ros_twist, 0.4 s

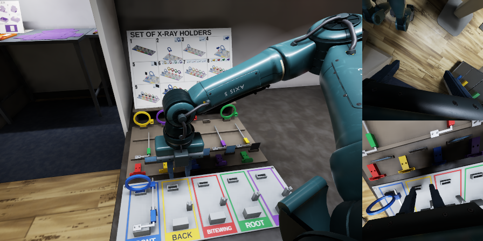R 365 -180 63, -1 0 -100, -35 -94 0, 33. L 285 379 242, 0 0 -100, 0 100 0, 110. Base. Head -29 37. Camera 105 -42 463, 70 -39 -60, -48 -87 0

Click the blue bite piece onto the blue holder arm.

right_twist: {linear: {x: 0.087, y: -0.148, z: -0.038}, angular: {x: 0.00, y: -0.01, z: 0.00}}
right_gripper: {position: 0.033}
left_twist: {linear: {x: 0.000, y: 0.000, z: 0.000}, angular: {x: 0.00, y: 0.00, z: 0.00}}
left_gripper: {position: 0.110}
cmd_vel: {linear: {x: 0.000, y: 0.000}, angular: {z: 0.000}}
head: {pan: 0.00, tilt: 0.00}
